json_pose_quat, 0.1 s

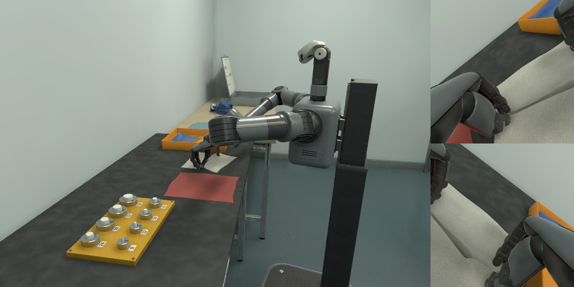R 553 -83 18, 1 7 -100, 97 24 2, 21, tips 17 7 125, 23 37 119, 6 51 122, -13 49 121. L 524 90 17, 5 -7 -100, -99 -10 -4, 0, tips 18 -40 122, 24 -55 124, 6 -56 124, -13 -51 121. Base. Camera -73 1352 523, 37 -89 -28, -92 -39 2
{"right": {"position": [0.553, -0.083, 0.018], "rotation": [0.020, -0.617, -0.786, -0.031], "gripper": 0.021, "thumb": [0.017, 0.007, 0.125], "index": [0.023, 0.037, 0.119], "middle": [0.006, 0.051, 0.122], "ring": [-0.013, 0.049, 0.121]}, "left": {"position": [0.524, 0.090, 0.017], "rotation": [0.013, 0.741, -0.671, 0.042], "gripper": 0.000, "thumb": [0.018, -0.040, 0.122], "index": [0.024, -0.055, 0.124], "middle": [0.006, -0.056, 0.124], "ring": [-0.013, -0.051, 0.121]}, "base": [0.000, 0.000, 0.000]}

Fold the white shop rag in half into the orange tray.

{"right": {"position": [0.559, -0.083, 0.010], "rotation": [0.015, -0.618, -0.785, -0.035], "gripper": 0.000, "thumb": [0.018, 0.032, 0.122], "index": [0.023, 0.035, 0.118], "middle": [0.006, 0.047, 0.121], "ring": [-0.013, 0.048, 0.121]}, "left": {"position": [0.528, 0.093, 0.011], "rotation": [0.013, 0.742, -0.669, 0.039], "thumb": [0.020, -0.060, 0.113], "index": [0.023, -0.041, 0.118], "middle": [0.006, -0.052, 0.121]}}
